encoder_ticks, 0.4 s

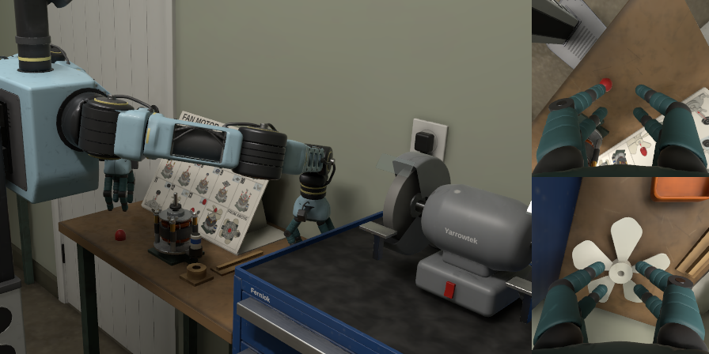R joints 80 45 -98 71 88 -73 -90, 553 -306 50, 0 0 -100, -45 89 0, 39, tips 19 -28 131, 19 28 131, -19 27 131, -19 -27 131. L joints 97 49 -116 135 78 -72 -48, 314 140 91, 0 0 -100, 71 71 0, 38, tips 19 27 131, 19 -27 132, -19 -27 132, -19 27 131. Torso joints 732. Base. Camera -509 -1252 705, 66 68 -32, 73 -68 3
2960,2565,930,2860,3052,1214,1025,39,19,-28,131,19,28,131,-19,27,131,-19,-27,131,3147,2603,727,3586,2930,1227,1505,38,19,27,131,19,-27,132,-19,-27,132,-19,27,131,732,0,0,2048

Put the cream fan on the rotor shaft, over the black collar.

2934,2551,926,2843,3040,1242,1031,37,19,-28,131,19,27,131,-19,27,132,-19,-27,131,3147,2603,727,3586,2930,1227,1505,38,19,27,131,19,-27,132,-19,-27,132,-19,27,132,732,0,0,2048
